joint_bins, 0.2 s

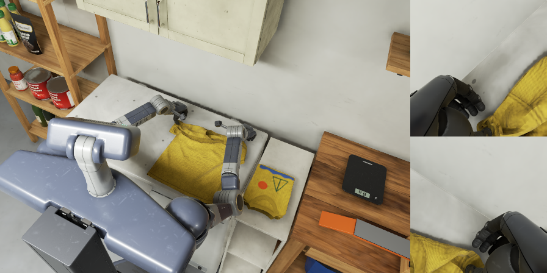R joints 10 54 -37 47 10 -54 28, 730 -169 21, 11 -1 -99, 99 -11 11, 26, tips 15 26 124, 21 67 125, 4 68 125, -12 68 121, -28 69 109. L joints 21 57 -59 55 34 -53 19, 701 148 23, 7 -1 -100, -99 14 -7, 26, tips 15 -26 124, 21 -67 125, 4 -67 125, -13 -68 122, -28 -69 110. Torso joints 599. Base. Camera -236 -373 1211, 59 24 -77, 44 -90 5

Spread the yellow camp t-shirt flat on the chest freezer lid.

128 131 129 130 129 123 127 70 128 128 128 128 128 128 128 128 128 128 128 128 128 128 128 130 133 124 130 133 125 130 69 128 128 128 128 128 128 128 128 128 128 128 128 128 128 128 128 128 128 128
